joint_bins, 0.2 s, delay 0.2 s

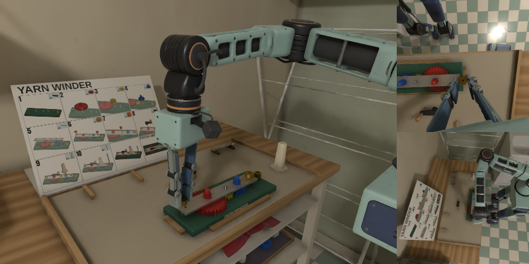R joints 17 81 87 112 97 -84 -99, 386 278 99, 0 0 -100, -23 97 0, 23. Torso joints 421. Base. Camera -2 589 416, 70 -63 -34, -66 -75 4

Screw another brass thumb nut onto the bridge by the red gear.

132 132 130 128 125 124 52 28 129 128 128 128
